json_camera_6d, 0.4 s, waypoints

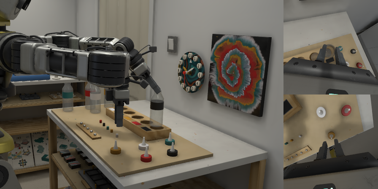R -79 93 1095, -3 98 21, 25 21 -95, 24. L 60 -20 1259, 61 77 16, -1 21 -98, 28. Base. Camera 448, 3 -98 -21
{"right": {"position": [-0.079, 0.093, 1.095], "rotation": [0.968, -0.021, 0.249, 0.247, 0.214, -0.945], "gripper": 0.024}, "left": {"position": [0.060, -0.020, 1.259], "rotation": [0.791, -0.597, -0.134, -0.007, 0.210, -0.978], "gripper": 0.028}, "base": [0.000, 0.000, 0.000]}

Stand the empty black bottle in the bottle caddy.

{"right": {"position": [-0.079, 0.093, 1.095], "rotation": [0.968, -0.021, 0.249, 0.247, 0.214, -0.945], "gripper": 0.024}, "left": {"position": [0.061, 0.010, 1.265], "rotation": [0.788, -0.600, -0.135, -0.006, 0.211, -0.977], "gripper": 0.025}, "base": [0.000, 0.000, 0.000]}
